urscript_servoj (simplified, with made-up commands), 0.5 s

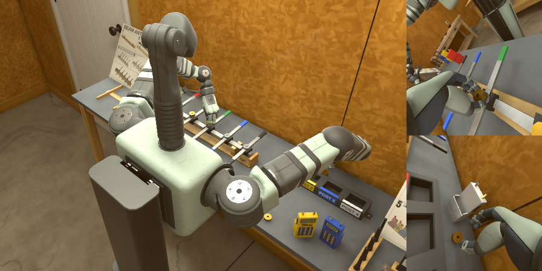R joints 105 17 8 60 -24 -25 -40, 645 -197 64, -6 8 -99, 76 65 1, 35, tips 12 15 104, 20 63 105, 6 63 105, -9 34 55. L joints 111 25 -5 65 -52 -65 -96, 499 282 92, 0 -1 -100, 43 90 -1, 19, tips 13 -24 104, 20 -56 105, 5 -55 105, -9 -36 47. Torso joints 781. Base. Camera -374 -527 1031, 55 53 -65, 69 -73 -2
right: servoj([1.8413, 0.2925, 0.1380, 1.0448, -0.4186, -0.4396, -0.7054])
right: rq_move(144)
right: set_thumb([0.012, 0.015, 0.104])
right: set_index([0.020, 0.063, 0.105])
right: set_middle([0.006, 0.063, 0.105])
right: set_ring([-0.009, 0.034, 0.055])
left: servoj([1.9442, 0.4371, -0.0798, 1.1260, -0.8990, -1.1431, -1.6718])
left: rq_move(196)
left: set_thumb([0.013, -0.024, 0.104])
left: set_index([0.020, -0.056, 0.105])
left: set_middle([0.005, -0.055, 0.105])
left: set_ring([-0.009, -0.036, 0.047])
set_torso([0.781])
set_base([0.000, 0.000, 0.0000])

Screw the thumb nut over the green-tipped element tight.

right: servoj([1.8452, 0.2914, 0.1368, 1.0508, -0.4177, -0.4370, -0.7056])
right: set_index([0.020, 0.064, 0.105])
right: set_ring([-0.009, 0.034, 0.056])
left: servoj([1.7395, 0.2878, 0.0195, 0.7573, -1.1236, -1.6949, -2.0803])
left: rq_move(239)
left: set_thumb([0.013, -0.026, 0.104])
left: set_index([0.020, -0.054, 0.105])
left: set_middle([0.005, -0.054, 0.105])
set_base([0.000, 0.000, 0.0002])
